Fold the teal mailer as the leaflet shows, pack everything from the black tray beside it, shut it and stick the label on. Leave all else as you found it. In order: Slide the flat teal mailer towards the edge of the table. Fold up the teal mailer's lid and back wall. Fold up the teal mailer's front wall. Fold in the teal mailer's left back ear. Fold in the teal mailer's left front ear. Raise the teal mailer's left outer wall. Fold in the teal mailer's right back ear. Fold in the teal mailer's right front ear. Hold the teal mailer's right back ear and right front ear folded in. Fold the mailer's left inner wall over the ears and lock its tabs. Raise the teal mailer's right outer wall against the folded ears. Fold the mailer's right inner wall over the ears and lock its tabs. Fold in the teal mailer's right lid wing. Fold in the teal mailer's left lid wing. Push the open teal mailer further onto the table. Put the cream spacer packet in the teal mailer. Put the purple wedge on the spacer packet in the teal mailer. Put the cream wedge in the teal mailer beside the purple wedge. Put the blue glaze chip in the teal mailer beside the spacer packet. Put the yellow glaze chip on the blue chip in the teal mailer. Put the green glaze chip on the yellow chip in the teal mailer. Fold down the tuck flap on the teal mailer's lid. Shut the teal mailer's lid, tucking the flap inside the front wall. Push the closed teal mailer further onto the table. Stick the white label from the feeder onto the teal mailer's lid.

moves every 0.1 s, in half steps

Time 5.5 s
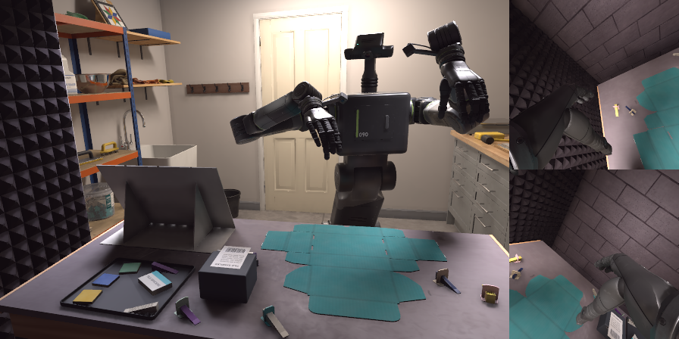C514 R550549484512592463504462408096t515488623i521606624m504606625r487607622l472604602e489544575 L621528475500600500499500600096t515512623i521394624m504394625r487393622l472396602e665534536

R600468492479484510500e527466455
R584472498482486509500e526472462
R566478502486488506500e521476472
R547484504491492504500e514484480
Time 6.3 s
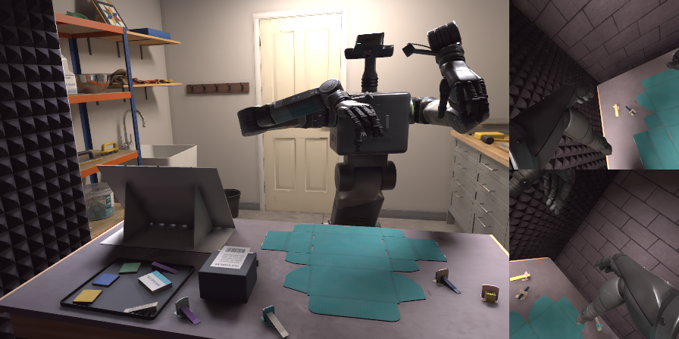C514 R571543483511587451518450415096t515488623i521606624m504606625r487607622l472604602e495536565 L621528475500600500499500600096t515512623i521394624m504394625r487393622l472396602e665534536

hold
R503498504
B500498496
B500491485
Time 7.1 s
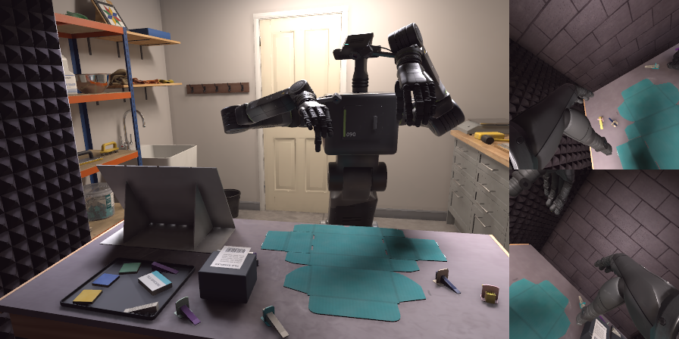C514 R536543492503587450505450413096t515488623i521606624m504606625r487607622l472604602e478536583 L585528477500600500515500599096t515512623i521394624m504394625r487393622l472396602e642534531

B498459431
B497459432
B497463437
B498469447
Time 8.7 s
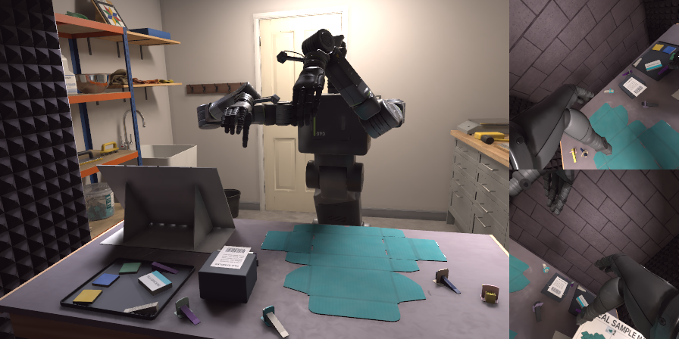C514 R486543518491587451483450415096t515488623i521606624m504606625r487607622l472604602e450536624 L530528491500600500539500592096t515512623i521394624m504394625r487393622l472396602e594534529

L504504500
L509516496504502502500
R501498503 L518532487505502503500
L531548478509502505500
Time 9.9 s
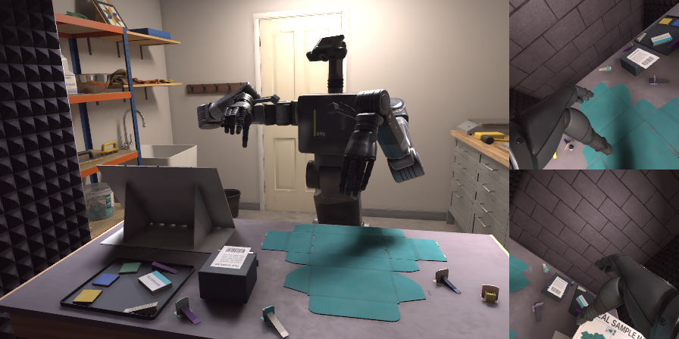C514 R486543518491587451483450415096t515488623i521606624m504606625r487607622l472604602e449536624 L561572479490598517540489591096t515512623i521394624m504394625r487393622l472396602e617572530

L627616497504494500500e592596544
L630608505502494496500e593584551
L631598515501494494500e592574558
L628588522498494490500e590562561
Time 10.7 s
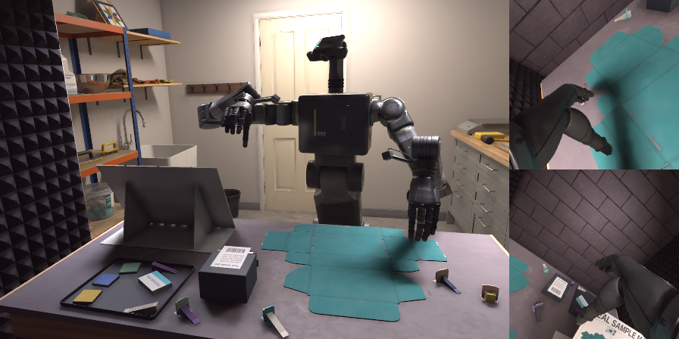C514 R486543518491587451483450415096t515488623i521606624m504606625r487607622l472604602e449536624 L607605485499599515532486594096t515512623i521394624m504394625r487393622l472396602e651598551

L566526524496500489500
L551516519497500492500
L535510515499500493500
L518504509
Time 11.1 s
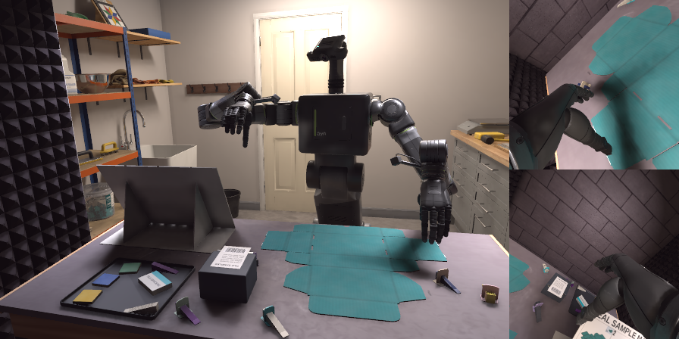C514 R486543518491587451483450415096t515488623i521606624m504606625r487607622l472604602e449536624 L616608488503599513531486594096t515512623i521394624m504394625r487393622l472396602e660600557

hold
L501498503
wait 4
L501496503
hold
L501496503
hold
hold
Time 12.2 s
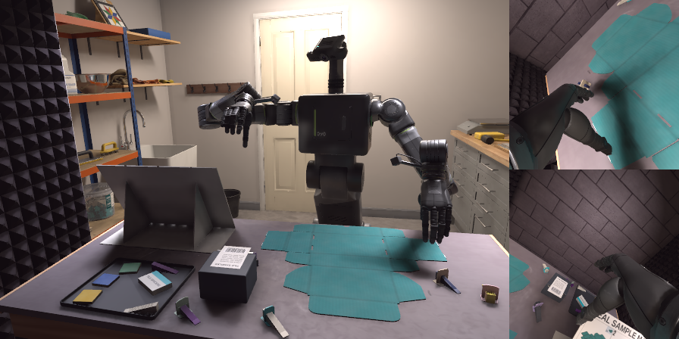C514 R486543518491587451483450415096t515488623i521606624m504606625r487607622l472604602e449536624 L617609489504599514531486594096t515512623i521394624m504394625r487393622l472396602e660600558

R517532488510496498500
R534568472521492499500
R545592460528490498500
R546594458528490498500
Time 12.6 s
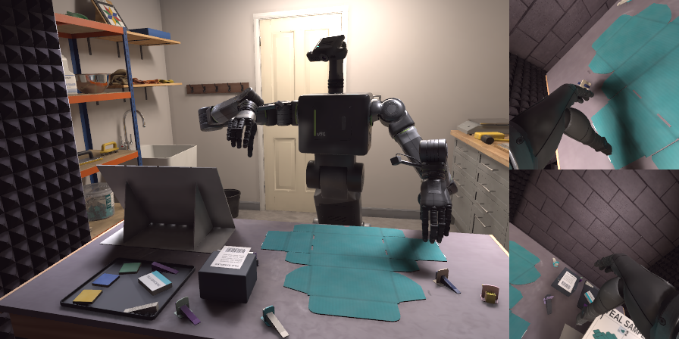C514 R491554514493592461487460409096t515488623i521606624m504606625r487607622l472604602e452539617 L617608489504599514531486594096t515512623i521394624m504394625r487393622l472396602e660600558

R545594460528492498500e526516439
R546592463528492498500
R544590462528490498500
R544590462526490497500
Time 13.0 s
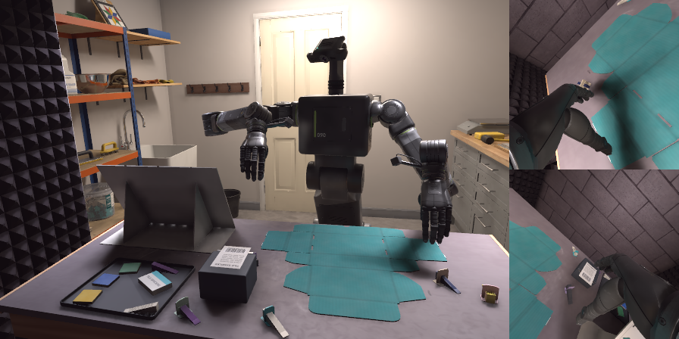C514 R500573506496598479492479403096t515488623i521606624m504606625r487607622l472604602e458542604 L617609489504599514531486594096t515512623i521394624m504394625r487393622l472396602e660601557

R544594462526490497500
R544594462526490497500
R544594462528490498500e557520437
R544594462528490498500
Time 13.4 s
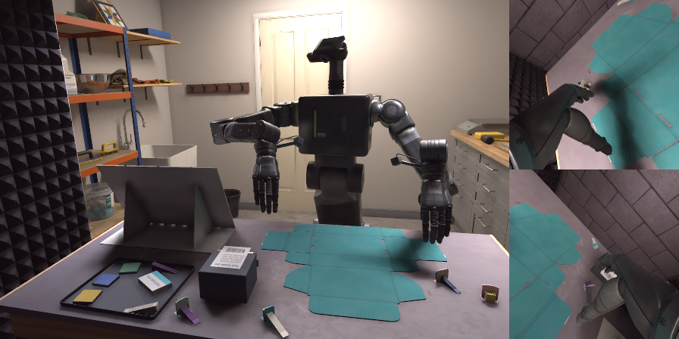C514 R509592499499600498499498400096t515488623i521606624m504606625r487607622l472604602e468548592 L617609489504599514531486594096t515512623i521394624m504394625r487393622l472396602e660600557

R544590462525490499500
R542588465523492498500
R527556478514494498500
hold
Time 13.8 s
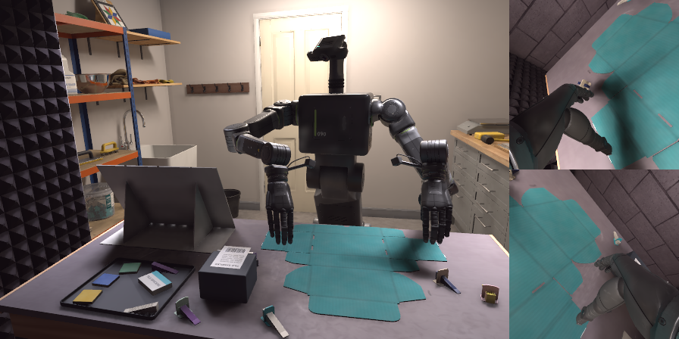C514 R517609492500599514505514401096t515488623i521606624m504606625r487607622l472604602e481553581 L617609489504599514531486594096t515512623i521394624m504394625r487393622l472396602e660600558

R499498502499500502500
hold
hold
R504532502 L501534503498500499500
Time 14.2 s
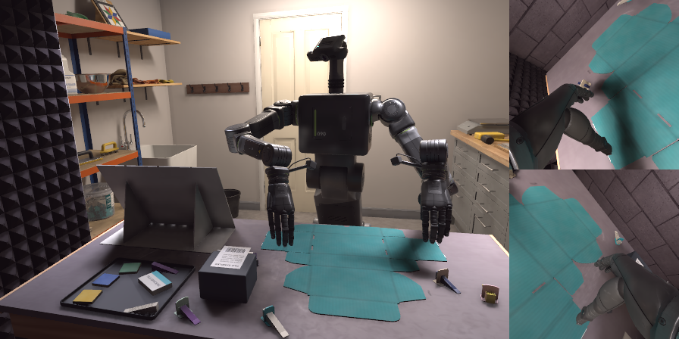C514 R517609492499599514505514401096t515488623i521606624m504606625r487607622l472604602e481553581 L617608489504599514531486594096t515512623i521394624m504394625r487393622l472396602e660600558

R509564500 L501566503
R510578503 L500578504
R505562503 L500562504
R507544504 L501542512
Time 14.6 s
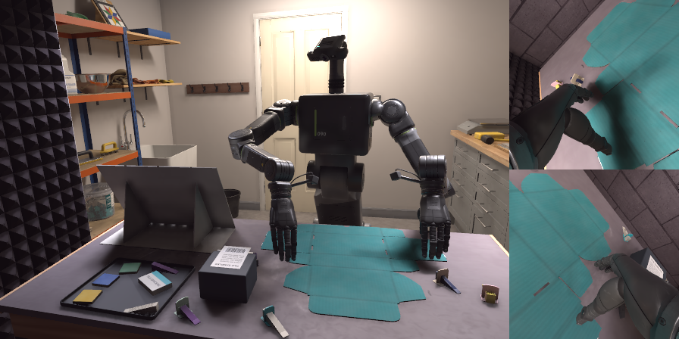C514 R519622492499599514505514401096t515488623i521606624m504606625r487607622l472604602e484560581 L617622489504599513531486594096t515512623i521394624m504394625r487393622l472396602e661604564

R511528505 L502526514
R520510505 L501510512
R528504512e506500496 L501502512
R530504542e481496511 L508502538500502500500
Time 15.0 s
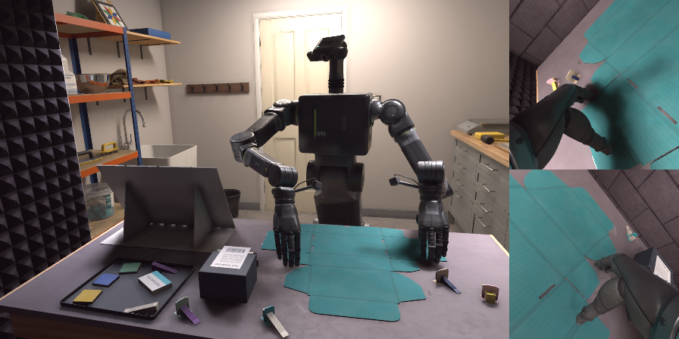C514 R522625493499599513504513401096t515488623i521606624m503607625r487607622l472604602e486561580 L617625491504599512531487594096t515512623i521394624m504392625r487393622l472396602e662605567

R527502574503502499500 L514502565
R519502590 L518502581502504501500m500503501
R517502591503502499500m501497501 L516500580m500504501
R516502584503502499500m501496501 L517502573503504499500
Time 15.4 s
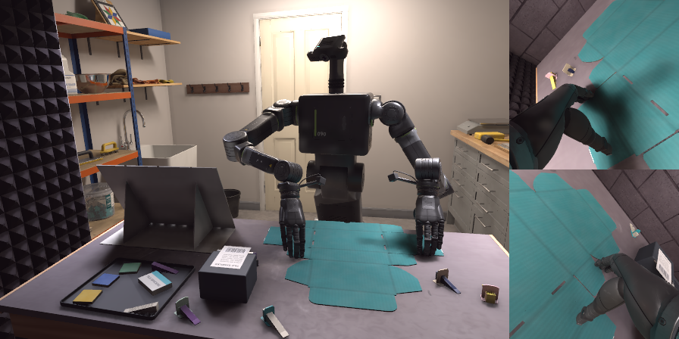C514 R526625507499599513503513401096t515488623i521607624m504608625r487607622l472604602e477562587 L620625503504599511533488594096t515512623i521394624m504392625r487393622l472396602e668606578

R516502580503504499500 L517502569m500504501
R515502577m501496501 L515502568
R514502574i500499500 L515502564504502497500i500501500m501504501
R510502552504502500500 L509502545
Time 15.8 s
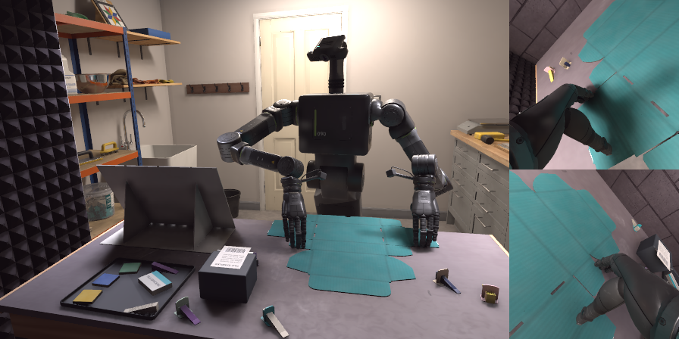C514 R530625521500599512501512401096t515488623i521606624m504607625r487607622l472604602e471564593 L623625516504599511534488593096t515512623i521394624m504392625r487393622l472396602e673606589

R503502526e493496505 L504502522
Rm500497501 Lm500504501
R499504502503500499500
hold
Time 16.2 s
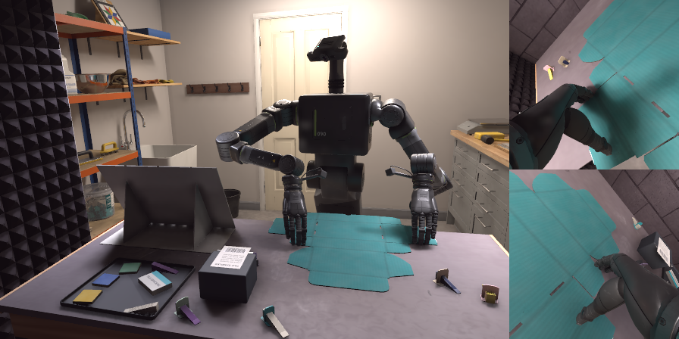C514 R530625524500599513501513401096t515488623i521605624m504606625r487607622l472604602e471563594 L624625518505599511535488593096t515512623i521395624m504394625r487393622l472396602e674606591

R498504504 Li500501501
R494496499 L500496496
R488484487 L497482483i500501500
R483466480i500501500 L496452478i500500499e487494451
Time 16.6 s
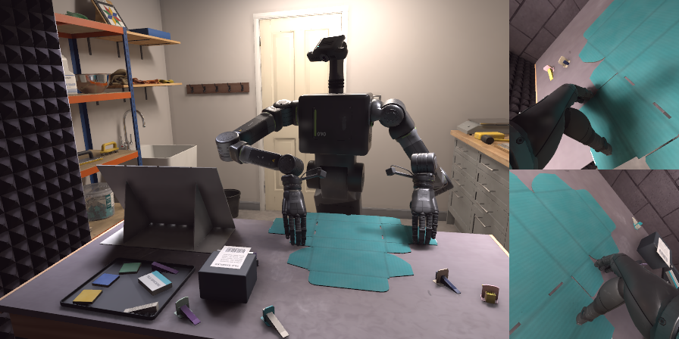C514 R530624524500599513501513401096t515488623i521605624m505605626r487607622l472604602e470563594 L624624518505599512535487593096t515512623i521396625m504395626r487393622l472396602e674606589

R485448486m500501499 L496412482502500501500i500498500m500499500
R485436495 L496408489m500497499
R487434500m499502499 L499442497i500500501
R490448502 Li500500501
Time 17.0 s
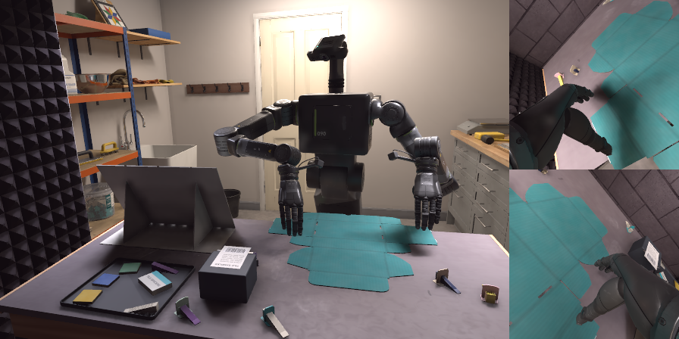C514 R527613521500599514501514401096t515488623i521606624m504605625r487607622l472604602e469557594 L623610514505599513535487593096t515512623i521394624m504394625r487393622l472396602e672604578

R495470502m500501500
hold
hold
hold
hold
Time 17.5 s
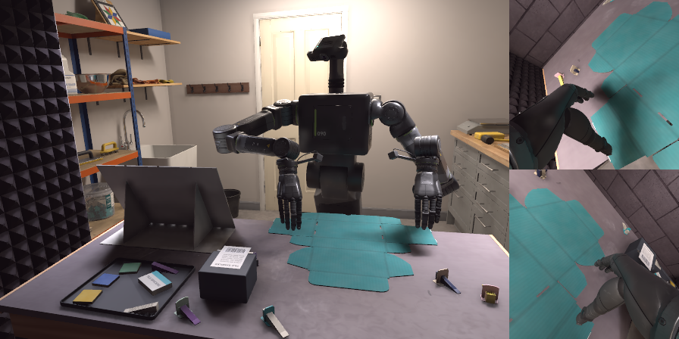C514 R526610521500599514501514401096t515488623i521606624m504606625r487607622l472604602e468555594 L623610514505599513535486593096t515512623i521396625m504394625r487393622l472396602e672604578

hold
R500498504 L497496501
hold
R498498504
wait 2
L498498504
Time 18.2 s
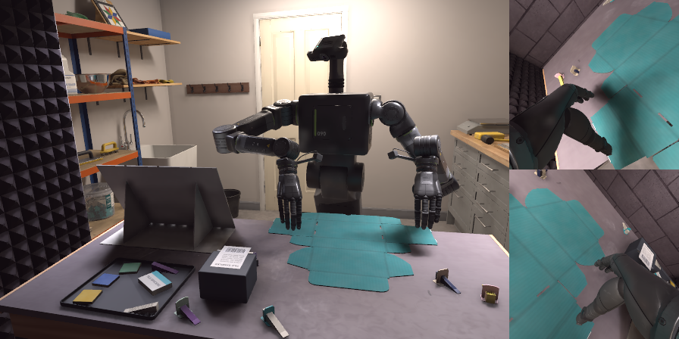C514 R526610521500599514501514401096t515488623i521606624m504606625r487607622l472604602e468555594 L623610514505599513535486593096t515512623i521396625m504394625r487393622l472396602e672603577

Lt521512494i501490495m500485496r498483493l496492495
Lt520519491i502492497m500480494r497481492l495495496
L499498502t518518490i503492497m500480493r497482491l495495496
Lt516511491i502492496m500481491r497483488l496495496
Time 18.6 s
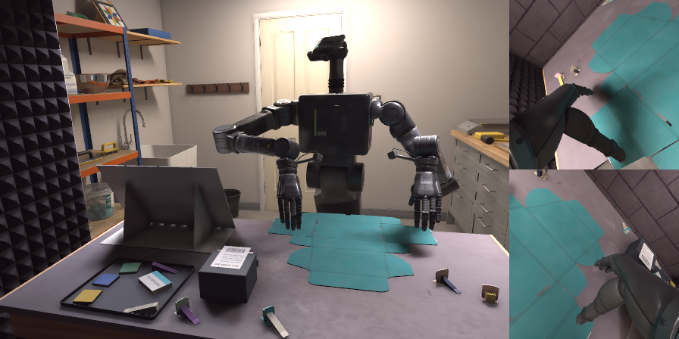C514 R526610521500599514501514401096t515488623i521606624m504606625r487607622l472604602e468555594 L623610514505599513535486593096t536527616i523388622m504373619r485373613l468392600e672604577

Lt518507491i501492496m500484491r498484487
Lt519504491i501492496m500487492r498486488
Lt521502490i501492496m500491494r499491491l498495495
Lt519499491i501493495m500493496l498495495
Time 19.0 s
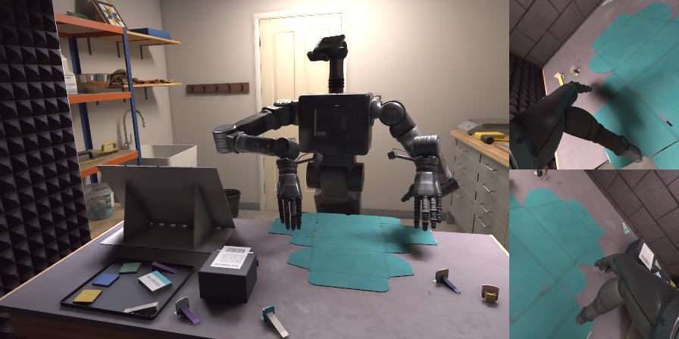C514 R526610521500599514501514401096t515488623i521606624m504606625r487607622l472604602e468555594 L623610514505599513535486593096t562529606i525379617m504356609r482356599l465387597e672604577

Lt516499491i501493495m500495497r500498498
Lt517499488i501491494m500495497l499495495
Lt516497489i501489491m500495496l499495495
Lt514497490i501490491m500495495
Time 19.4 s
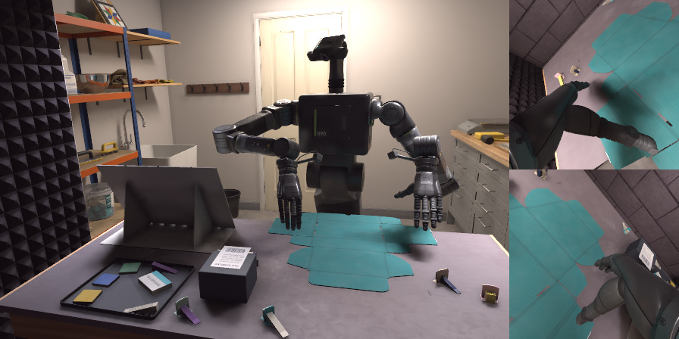C514 R526610521500599514501514401096t515488623i521606624m504606625r487607622l472604602e468555594 L623610514505599513535486593096t583527592i526368609m504349605r482355597l465384594e672604577

Lt513496490l498495495
Rt514493498i501510496m500510499r499509497l498505497 Lt513496488i500493494l498495495
Rt520483492i502510496m500520494r498519492l496506496 Lt514495485i500494493l498495495
Rt520481489i503508496m500520493r497519491l495505496 Lt513495484i501494494l498496495
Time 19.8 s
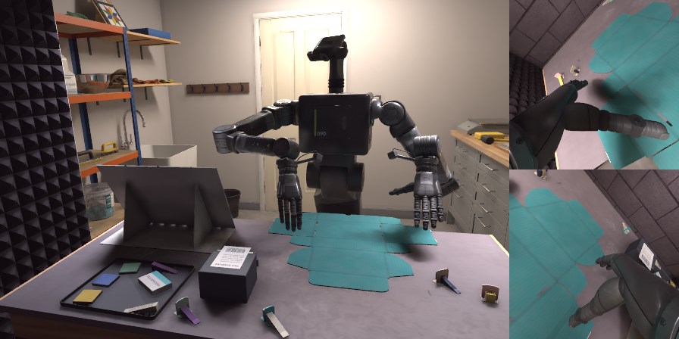C514 R526610521500599514501514401096t530478619i522615620m504620622r486620617l469608600e468555594 L623610514505599513535486593096t600520578i526363605m504347602r482355597l463379589e672604577

Rt520486489i502508496m500519491r497518489l495505496 Lt512494483i501494493l498496495
Rt519492491i502508496m500517490r497517488l497505496 Lt511493482i501494493l499496495
Rt517498493m500514491r498516487 Lt510493483i501494493
Rt519499491i501507495m500510493r499511489l498505496 Lt508493485i501494493l500499498
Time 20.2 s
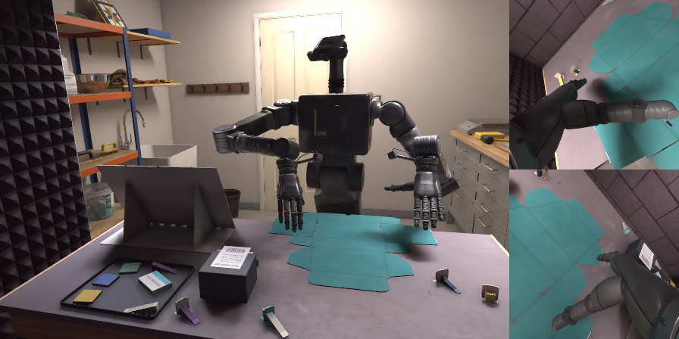C514 R526610521500599514501514401096t554471610i525622616m504641611r483641602l466611597e468555594 L623610514505599513535486593096t615508558i527358600m504347602r482355597l462375584e672604577

Rt518498489i501507494m500507496l498505495 Lt506494484i501495493
Ri501509493l498505495 Lt505497480i500498496l500501501
Rt512502494i501512491m500504498l498505495 Lt504496480
Rt511502494i501513488m500505496 Lt502496486i500498497
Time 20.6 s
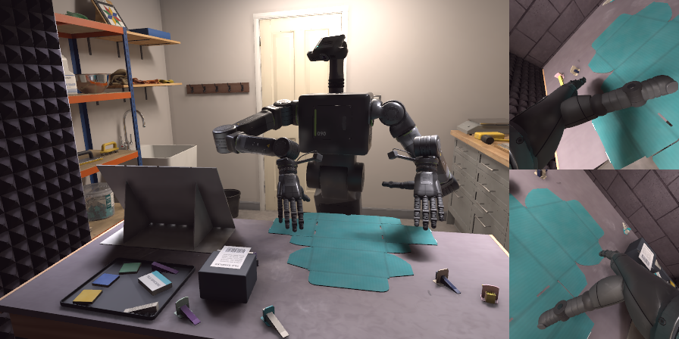C514 R526610521500599514501514401096t570470600i526632609m504647607r483644597l465615595e468555594 L623610514505599513535486593096t621500540i527357598m504347602r482355597l462376584e672604577

Rt511502493i501510490m500505496l498505495
Rt513503491i500506493m500505496l499505495
Rt513504490i501506493l499505495
R514502521498492499500t512504490i501506493l499504495 L503500495497508501500
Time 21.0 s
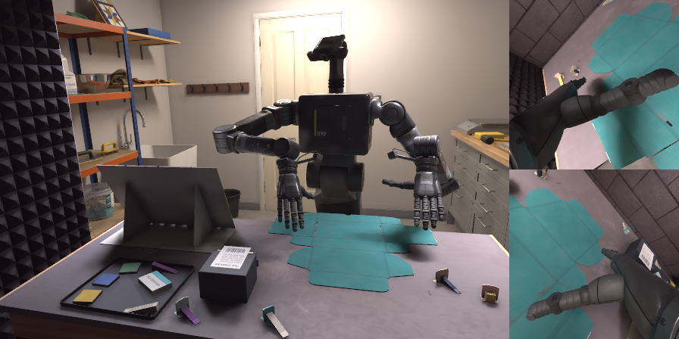C514 R526610521500599514501514401096t588474588i526641600m504654602r483645597l463621588e468555594 L623610514505599513535486593096t622499531i527357598m504347602r482355597l462376585e672604577

R538510553498478499500t512505489i501506493l498504495e488504514 L506502483492522503500
R561518580496468498500t510504490l498504495e489510517 L510504471490532506500
R569520591496464500500t509504491i500502498 L512506468487536507500
R571518590496462498500t509504490l500501498 L513506466487536507500
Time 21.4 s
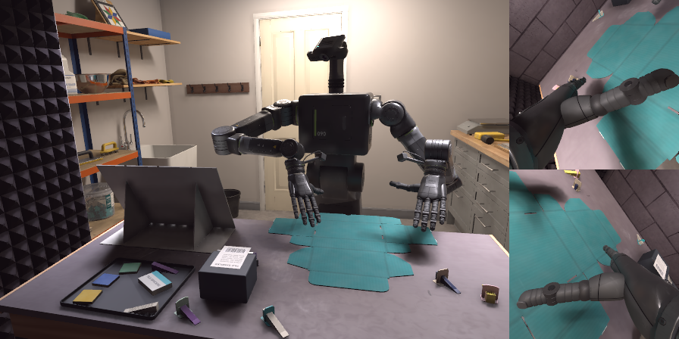C514 R538613536498599511522511403096t601480576i527645595m504654602r483645597l461625583e466557597 L625611508503600505554494584096t622499531i527357598m504347602r482355598l462376585e675602578

R569520589496462498500t509505488i500499501 L513506466488536505500
R568520588496462498500t510506484i500498502l501499501 L511506465488536505500
R569522591496462498500t510506481l500499501e507526504 L511508465488538505500
R569520589497462496500t508507484e511520496 L511506465487538507500
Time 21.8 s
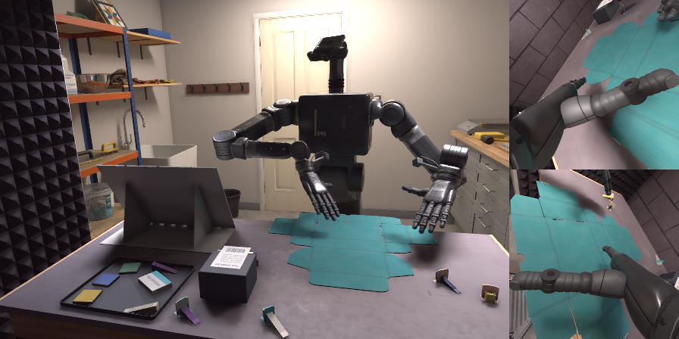C514 R550617550496600508544509410096t612487560i527643597m504654602r483645597l462624584e467563598 L627613502500600498572501570096t622499531i527357598m504347602r482355598l462376585e679599578

R569522589497464496500t507507483 L511506465489536508500
R565524584496464498500t505507482 L511506465487536507500
R559528579496466498500t504507482 L513506466488536505500
R545536558498474499500t503505487 L512506468488536505500
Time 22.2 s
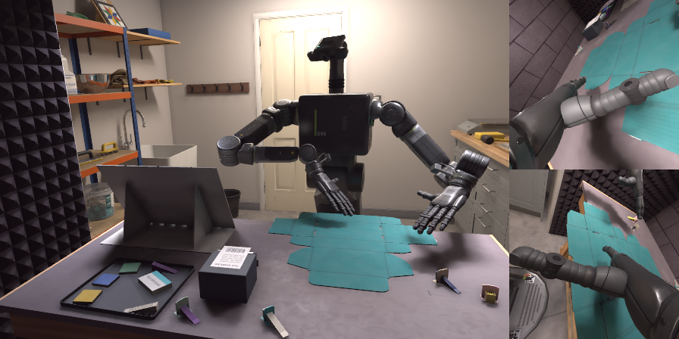C514 R564623568496600504566506425096t621499536i527643597m504654602r483645597l462623585e471569597 L630614493493599491588510546096t622499531i527357598m504347602r482355598l462376585e680597574

R525548535 L511506465488536505500
R509544513501496498500 L511508465487536507500
R500526504t499497497 L510508462487538507500
L510512462490538506500
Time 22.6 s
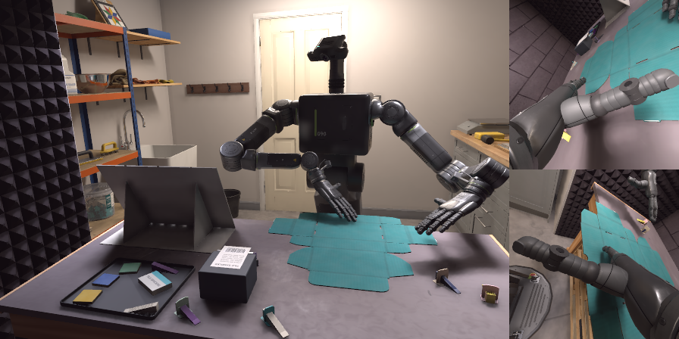C514 R567630571496600504569506428096t623505534i527643597m504654602r483645597l462623585e473574599 L632616487487598486595517525096t622499531i527357598m504347602r482355598l462376585e679594568

L509516460489538504500
L505522462490536506500
L499526466491536509500
R499504502 L492534471495536511500
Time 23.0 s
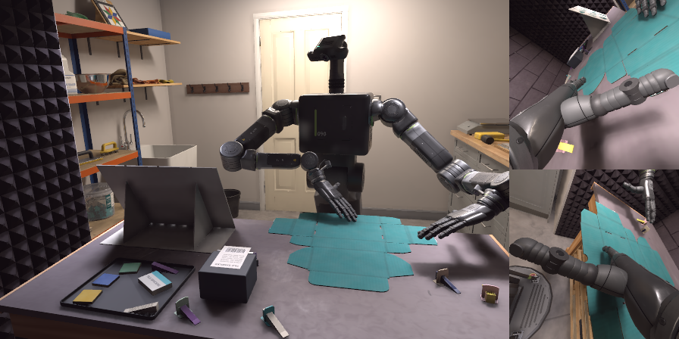C514 R567630571497600504569505428096t622501531i527643597m504654602r483645597l462623585e473574599 L633621478477596484597523496096t622499531i527357598m504347602r482355598l462376585e674591558

R499516502 L487542473496536512500
R498524504e503508504 L483548476498534513500
R496524503 L482546478501530512500
R497524501m501497502 L483544480502526510500
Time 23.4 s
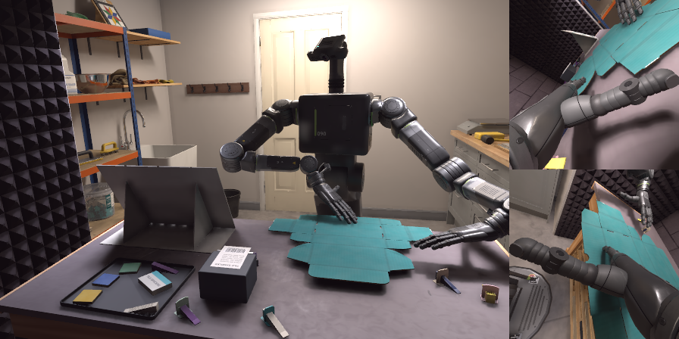C514 R567633571498600503569504428096t622501531i527643597m504656598r483645596l462623585e473576600 L629630474465593491591532474096t622499531i527357598m504347602r482355598l462376585e664586545

R497522501m502497503 L487534487501518507500
R497516501503500504500m501495505r499499503 L492518494499510502500
Rm501493508r498495507
Rm500492509r496494507
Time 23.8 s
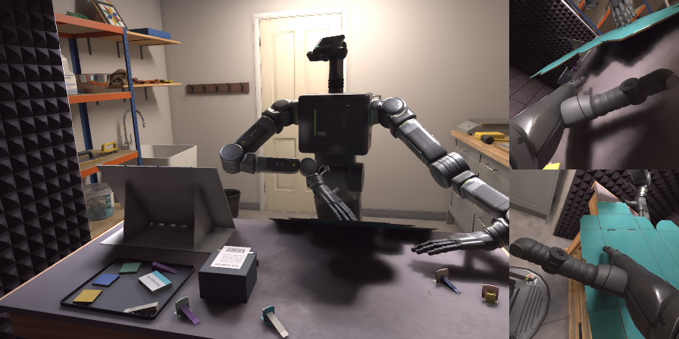C514 R567635571498600501569502428096t622501531i527643597m506653602r483646596l462623585e473577601 L627634472463593493589533468096t622499531i527357598m504347602r482355598l462376585e657580537

Rm498492509r495491510
R497508501m497495507r495492508
Rm496499502r496493506
Rm496505495r496500499
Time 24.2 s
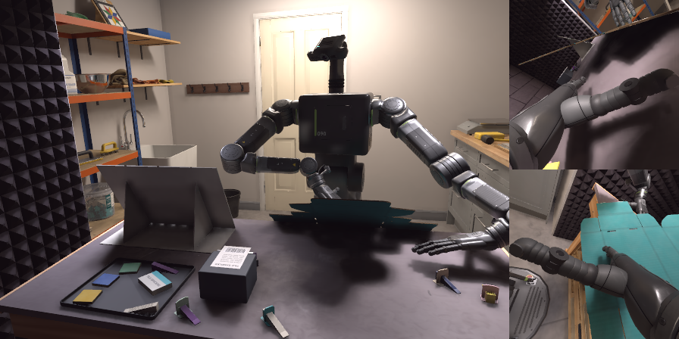C514 R567635571498600500570501428096t622501531i527643597m504649608r481645597l462623585e473577601 L628634472463593493589533469096t622499531i527357598m504347602r482355598l462376585e657580537

Rm498509489r498500498
Rm499506492r500498501
Rm501506492r502497503 L495498502
Rm502506492r503495507 L469500509
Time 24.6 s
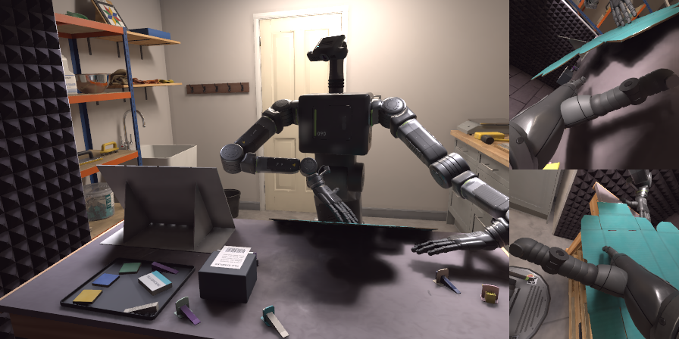C514 R567635571498600501569502428096t622501531i527643597m504656599r482647594l462623585e473577601 L627634472463593493589533469096t622499531i527357598m504347602r482355598l462376585e657580538

Rm502506492r504495507 L440500517
Rm502504493 L421498523
Rm500497504r501495507 L419496524
Rm499496505r498494508 L419498522
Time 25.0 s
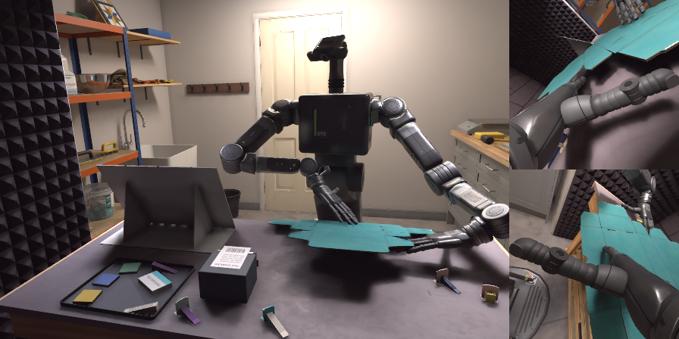C514 R567635571498600501569502428096t622501531i527643597m506658597r485647595l462623585e473577601 L612634476464593493589533469096t622499531i527357598m504347602r482355598l462376585e655589543

Rr496491510 L419500522
Rm498502498r494491509 L421500523
R496504498m498506492r493495505 L425498520
R496476491m498506492r493496503 L450498515
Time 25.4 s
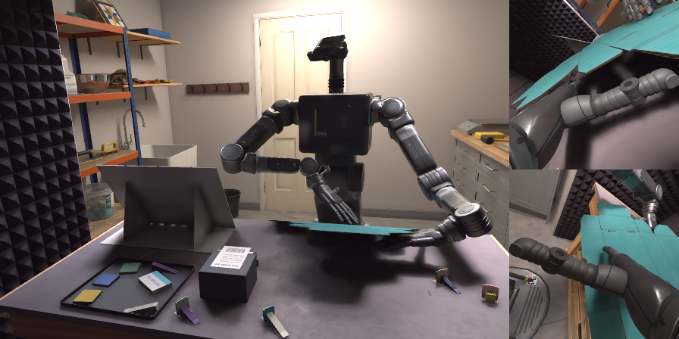C514 R567634571498600501570502428096t622501531i527643597m503659595r482646597l462623585e473577601 L598634480464593493589533469096t622499531i527357597m504347602r482355598l462376585e651594547

R498450481505506503500m500502497
R513452466500516500500m501496506r495498501 L496498503
R528476458494528495500r503502498
R537494454490534493500m501497504r505503498e546536480
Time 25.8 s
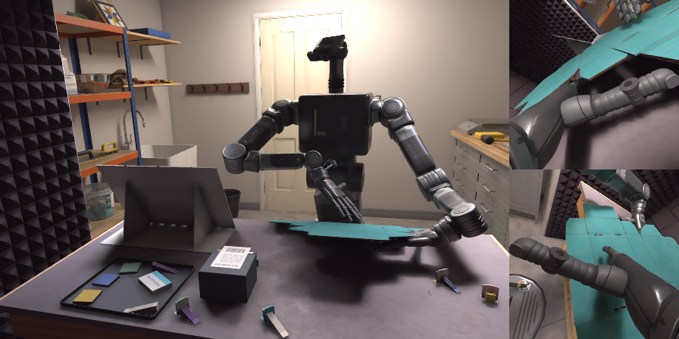C514 R569628565499600500562501422096t622501531i527643597m504657598r477642599l462623585e476576597 L596634481463593493589533469096t622499531i527357597m504347602r482355598l462376585e650595547

R539500455487536491500m500498502r505502498e551540483
R540502453486536493500m500498502r503501499
R539506455486538493500m500498502
R539518463487538494500
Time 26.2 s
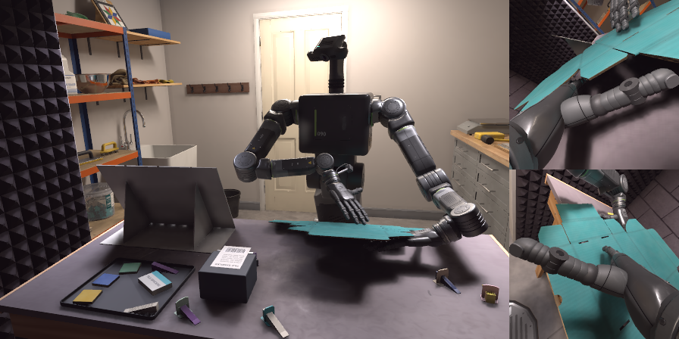C514 R577628555503600492541491409096t622501531i527643597m504654601r482645597l462623585e487585594 L596634481463593493589533469096t622499531i527357597m504347602r482355598l462376585e650595547

R536536478489536495500
R526546493493526496500
R513550505497516501500
R501550512m500497504e513520513 Lt501498496
